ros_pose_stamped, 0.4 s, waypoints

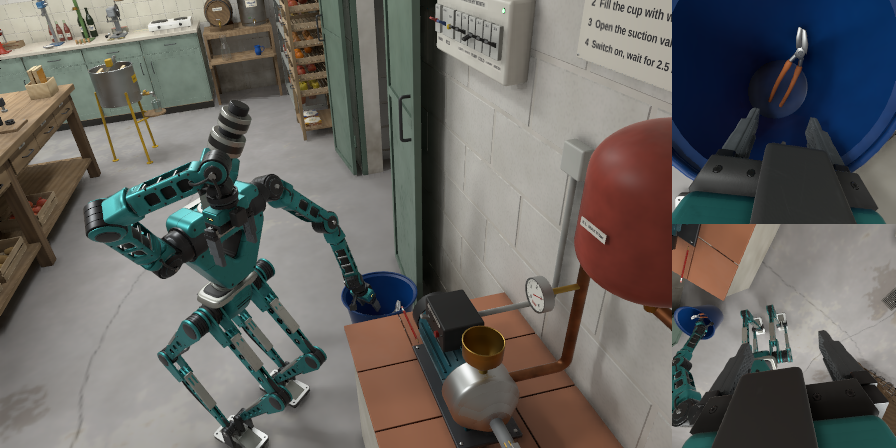R 381 -226 1116, 0 0 -100, 0 -100 0, 94. L 231 532 283, 7 39 -92, 100 -8 5, 68. Camera 1154 -835 1744, -52 67 -53, 82 56 -10
right_pose: {position: {x: 0.3811, y: -0.2258, z: 1.1157}, orientation: {x: -1.000, y: 0.001, z: 0.000, w: 0.000}}
right_gripper: {position: 0.0940}
left_pose: {position: {x: 0.2311, y: 0.5317, z: 0.2829}, orientation: {x: -0.718, y: -0.666, z: -0.163, w: 0.120}}
left_gripper: {position: 0.0682}

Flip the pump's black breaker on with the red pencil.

right_pose: {position: {x: 0.3811, y: -0.2259, z: 1.1158}, orientation: {x: -1.000, y: 0.001, z: 0.000, w: 0.000}}
left_pose: {position: {x: 0.3086, y: 0.4984, z: 0.3996}, orientation: {x: -0.647, y: -0.758, z: -0.072, w: -0.034}}
left_gripper: {position: 0.0485}
